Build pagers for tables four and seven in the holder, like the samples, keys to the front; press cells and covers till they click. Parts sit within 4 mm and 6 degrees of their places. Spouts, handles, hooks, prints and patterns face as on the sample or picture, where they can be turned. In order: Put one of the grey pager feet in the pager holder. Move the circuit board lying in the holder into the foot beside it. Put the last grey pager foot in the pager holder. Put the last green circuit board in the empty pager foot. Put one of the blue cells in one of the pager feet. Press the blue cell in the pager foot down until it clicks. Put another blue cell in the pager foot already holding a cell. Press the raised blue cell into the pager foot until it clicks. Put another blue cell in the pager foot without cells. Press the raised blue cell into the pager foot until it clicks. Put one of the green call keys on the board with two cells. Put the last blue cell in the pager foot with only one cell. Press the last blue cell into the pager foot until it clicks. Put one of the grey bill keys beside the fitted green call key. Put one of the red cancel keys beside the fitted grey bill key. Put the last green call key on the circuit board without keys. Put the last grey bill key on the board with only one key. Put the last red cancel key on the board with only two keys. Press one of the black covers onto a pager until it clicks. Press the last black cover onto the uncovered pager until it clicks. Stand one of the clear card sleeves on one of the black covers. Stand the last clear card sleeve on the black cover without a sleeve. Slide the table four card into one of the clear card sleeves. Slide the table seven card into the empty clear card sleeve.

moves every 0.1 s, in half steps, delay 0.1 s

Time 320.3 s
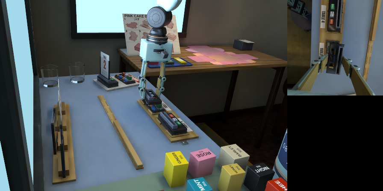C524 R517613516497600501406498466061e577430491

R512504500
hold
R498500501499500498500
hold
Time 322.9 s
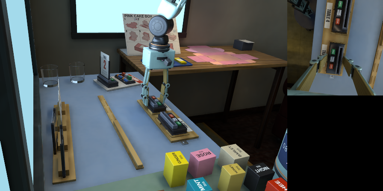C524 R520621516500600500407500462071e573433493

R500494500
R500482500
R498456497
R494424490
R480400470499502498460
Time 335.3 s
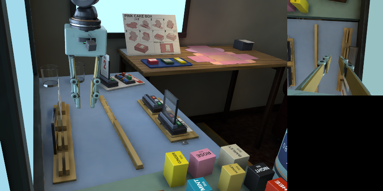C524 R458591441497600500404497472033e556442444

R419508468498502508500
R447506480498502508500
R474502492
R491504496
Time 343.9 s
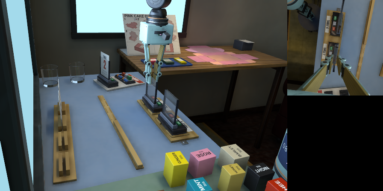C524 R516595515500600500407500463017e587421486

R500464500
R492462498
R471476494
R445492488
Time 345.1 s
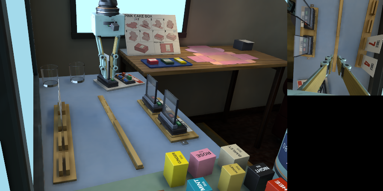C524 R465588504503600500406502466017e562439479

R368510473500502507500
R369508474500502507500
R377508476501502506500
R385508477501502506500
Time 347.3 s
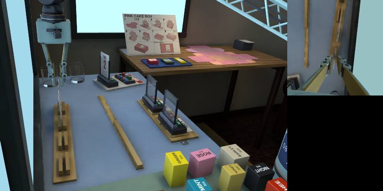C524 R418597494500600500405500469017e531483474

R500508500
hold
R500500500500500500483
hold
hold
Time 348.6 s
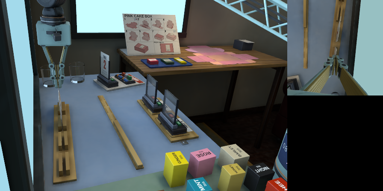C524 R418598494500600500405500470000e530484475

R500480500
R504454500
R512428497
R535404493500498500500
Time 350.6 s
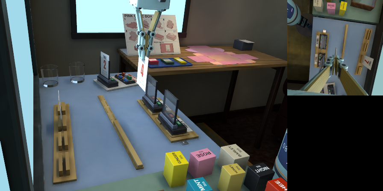C524 R508558476497600501407497465000e606405461

R606504480
R577504485
R544504493
R519504496
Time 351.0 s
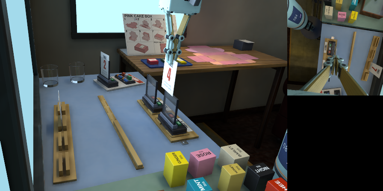C524 R531559472497600501407497463000e623398458

hold
hold
hold
hold
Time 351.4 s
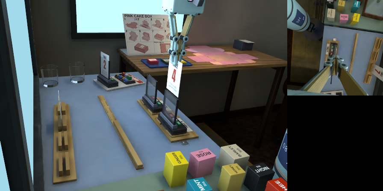C524 R533559472500600500407500463000e623398458

hold
hold
R499500503
hold
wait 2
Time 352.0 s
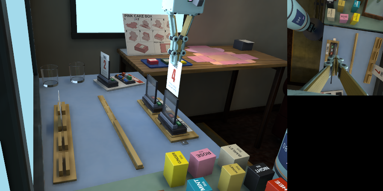C524 R533559472500600500407500463000e622398458

R499504498
R499508498
R499512498
R500512500
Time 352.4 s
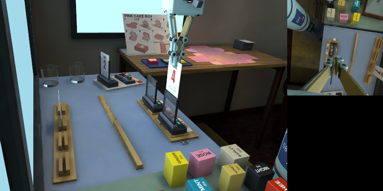C524 R533560472500600500407500463000e622398458

R500510500
R500510500
hold
hold
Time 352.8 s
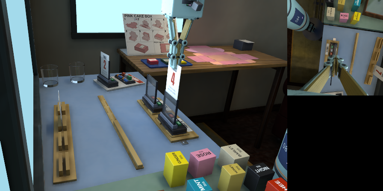C524 R533563472500600500407500463000e620399458

hold
hold
R500516500
R500534500
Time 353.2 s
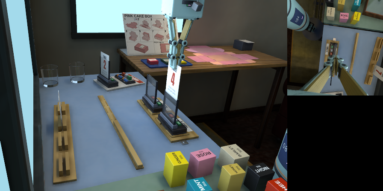C524 R533563472500600500407500463000e620399458

R500554500
R500562500
R500566500
R500564500
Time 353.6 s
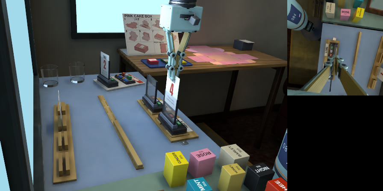C524 R533575472500600500407500463000e612402459

R500550500
R500536500
R502524499
R500516500
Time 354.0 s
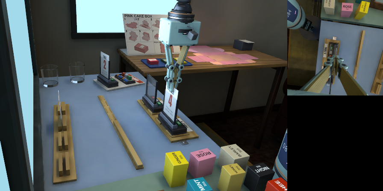C524 R533586472500600500407500463000e604406461

hold
hold
hold
hold
R500500500500500500510
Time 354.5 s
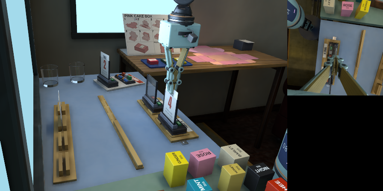C524 R533587472500600500407500463000e602407461

R500500500500498500507
hold
hold
hold
hold
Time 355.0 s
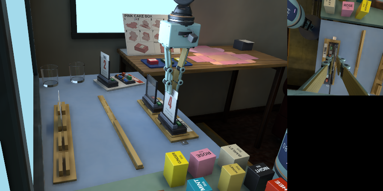C524 R533587472500600500407500462013e602407461

R500496500
R500490500
R500480500
R500470500
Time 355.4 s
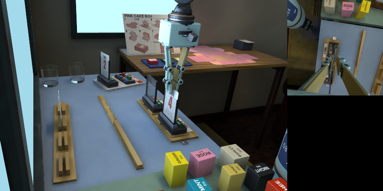C524 R533586472500600500407500462013e603407461

R487472498499502498506
R468486498
R440498496
R411502494
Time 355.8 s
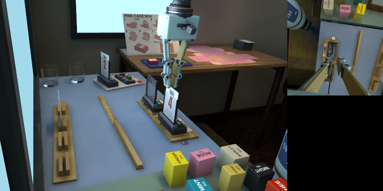C524 R530581471500600500407500463019e605406460

R387506492500502500500
R378510493
R375510492502502503500
R372512491500504504500
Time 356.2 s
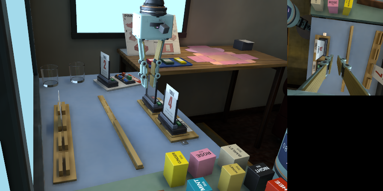C524 R507581470502600500407502464019e589414460

R374514490
R373516493
R372518491501502506500
R370518492501504506500
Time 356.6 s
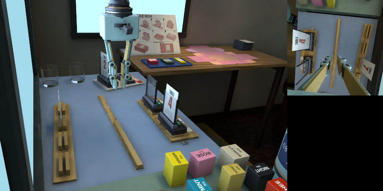C524 R479584468503600500406503466019e571428459

R372516491
R372516491500502507500
R373516493500502507500
R379516494500502507500
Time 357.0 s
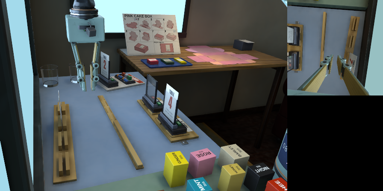C524 R451587466503600500405503468019e552446458

R399514494500502507500
R428512496
R457508497
R481506499
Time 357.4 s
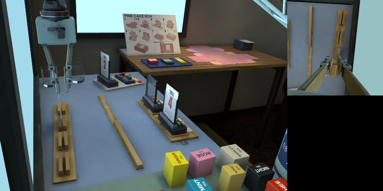C524 R430590464503600500405503469019e539465458

hold
hold
hold
hold
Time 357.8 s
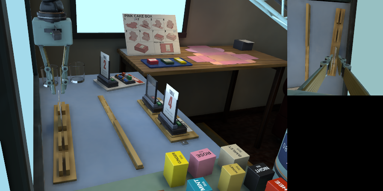C524 R427590464501600500405500469019e538466458

R500512500500502500500
R500522500
R500528500
R500526500
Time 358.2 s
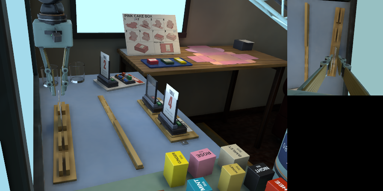C524 R427593464500600500405500470019e538467458

R500522500
R500518500
hold
hold
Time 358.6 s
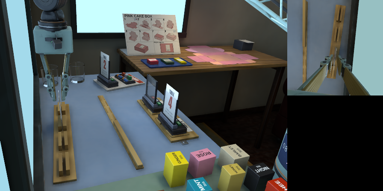C524 R428598464500600500405500470019e536469458

hold
R500500500500500500481
hold
hold
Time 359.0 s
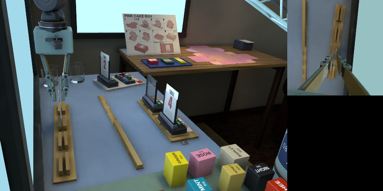C524 R428598464500600500405500470019e536468458

hold
hold
hold
hold
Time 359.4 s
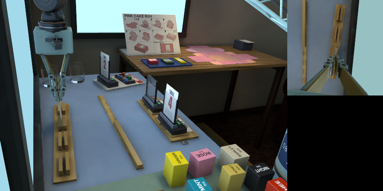C524 R428598464500600500405500470000e536469458

hold
hold
hold
R500492500
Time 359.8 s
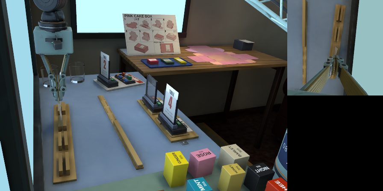C524 R428598464500600500405500470000e536469458

R500480500
R504456502
R510430506
R532402519
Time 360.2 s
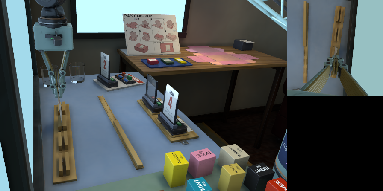C524 R428593464500600500405500470000e538466458

R559384533500498500500
R584386548
R598398554500498496500
R607422560
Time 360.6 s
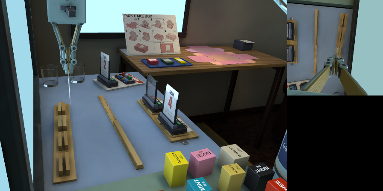C524 R439570471498600500405498469000e552447461

R613442564500498493500
R614470565500496496500
R616490564
R617502566500498493500
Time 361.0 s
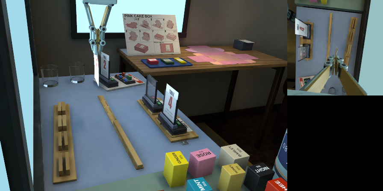C524 R463557485497600500406497467000e573427467

R617504566500498493500
R614506565501496495500
R614506565
R613506564501498495500
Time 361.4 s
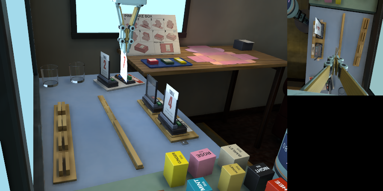C524 R489557499498600499406497465000e590415473

R611506563501498495500
R589506550501498495500
R562506535
R533506520503498494500
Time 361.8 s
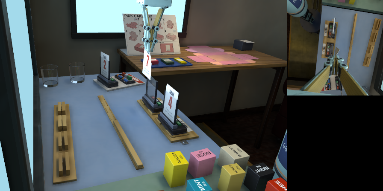C524 R512558512497600499407497463000e605408477

R512504509
hold
hold
hold
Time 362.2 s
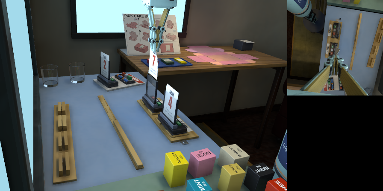C524 R516559515500600500407500462000e606407478

R502506499
R502510499
R500512500
R500510500
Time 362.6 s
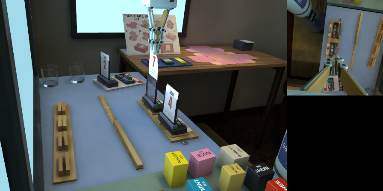C524 R516560515500600500407500462000e606408478

R500512500
R500510500
R500506500
hold
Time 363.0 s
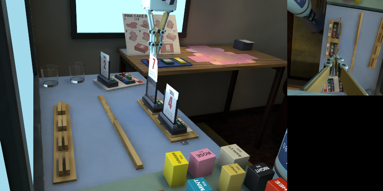C524 R516562515500600500407500462000e605408478

hold
R499516498
R500534500
R498554501
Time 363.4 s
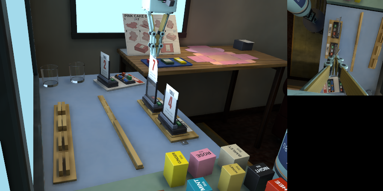C524 R516565514500600500407500462000e604409479

R500562500
R500566500
R500562500
R500552500
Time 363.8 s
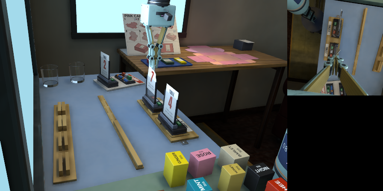C524 R516578515501600500407501462000e597413482

R500540500
R502528499
R499522498
hold
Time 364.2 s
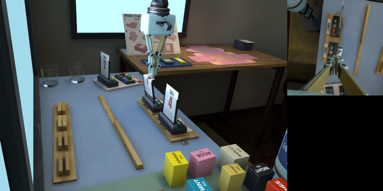C524 R516586515500600500407500463000e592416483

R500504500
hold
hold
R500500500
hold
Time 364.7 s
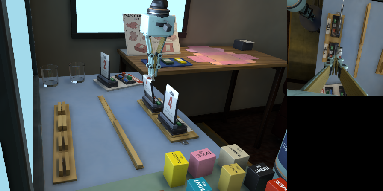C524 R516587514500600500407500463000e592417484

hold
hold
R500502500500500500510
R500502500500500500507
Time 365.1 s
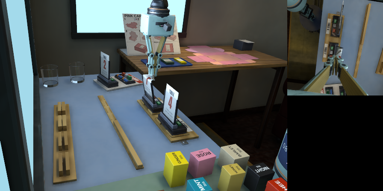C524 R516586514500600500407500463000e592417484

hold
hold
hold
R500496500
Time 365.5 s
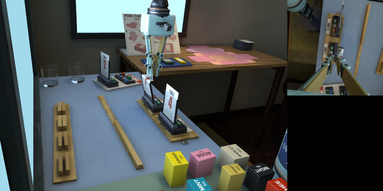C524 R516586515500600500407500463013e592416484

R500486500500500500540
R503470501500500500540
R505456501500502500540
R517448506500502500540
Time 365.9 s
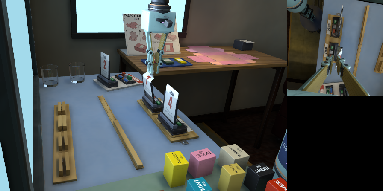C524 R517582515500600500407499463017e594415483

R530450512502500499540
R545460518501500497533
R554472522499500498500
R557480522
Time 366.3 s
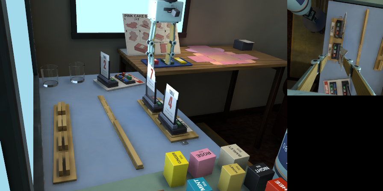C524 R523573517500600500407500463066e604409481

R548486518
R530494512
hold
hold
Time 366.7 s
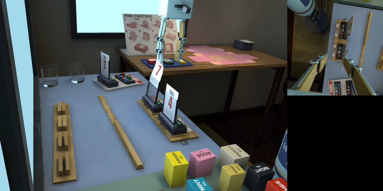C524 R533569521499600500407499463070e612406482

hold
hold
R495500499
R491500496
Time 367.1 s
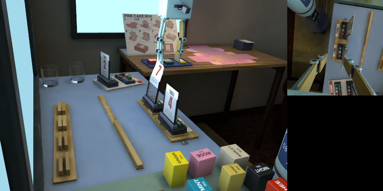C524 R533569521500600500407500463070e611406482

R483500494
R476500491
R473504490
R475508489
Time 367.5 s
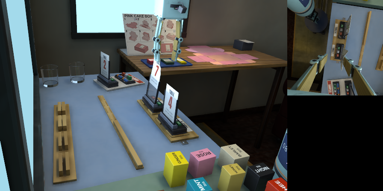C524 R529570519500600500407500463070e609407482

R479514491
R485522495
R492532498
R497540499
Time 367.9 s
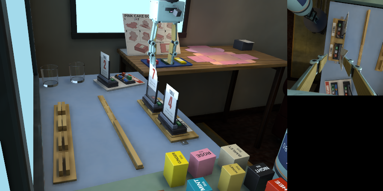C524 R525573518501600500407501463070e604409482

R499542498
R500542500
R500534500
R502526499
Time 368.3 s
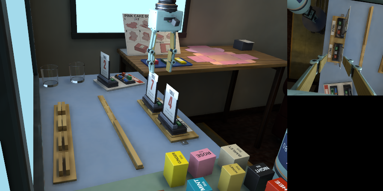C524 R524583518501600500407500463070e599413484

R500516500
R500510500
R500504500
hold
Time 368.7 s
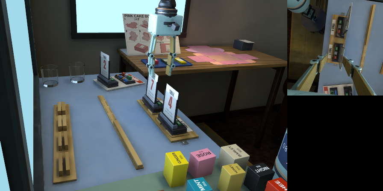C524 R524586518500600500407500463070e597414485

hold
R497502499
R495502499
R492502498
R494500497
